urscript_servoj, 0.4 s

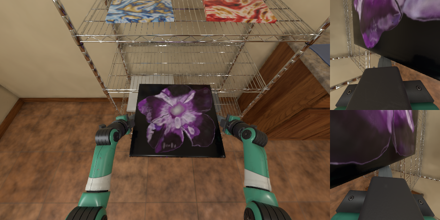R joints 13 41 53 25 -51 -105, 622 -265 880, 73 17 -67, 69 -19 70, 0. L joints 0 37 60 13 -50 -87, 622 156 882, 73 -17 -67, -69 -18 -70, 0. Torso joints 273. Base. Head 0 57. Camera 269 0 1496, 54 0 -84, 0 -100 0
servoj([0.2330, 0.7086, 0.9269, 0.4358, -0.8958, -1.8295]) # right
rq_move(255) # right
servoj([-0.0049, 0.6516, 1.0445, 0.2194, -0.8792, -1.5267]) # left
rq_move(255) # left
set_torso([0.273])
set_base([0.000, 0.000, 0.0000])
set_head([-0.0002, 1.0015])

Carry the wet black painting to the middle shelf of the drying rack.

servoj([0.2259, 0.7180, 0.9132, 0.4502, -0.8954, -1.8342]) # right
servoj([-0.0141, 0.6593, 1.0347, 0.2287, -0.8725, -1.5260]) # left
set_base([0.106, -0.001, 0.0000])
